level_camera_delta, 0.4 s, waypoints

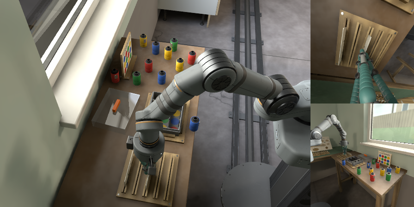R -10 997 509, -1 100 0, 65 1 76, 8. Base. Camera 1046, 1 77 63, 100 -1 0

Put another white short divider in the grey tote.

R506444522500498500493
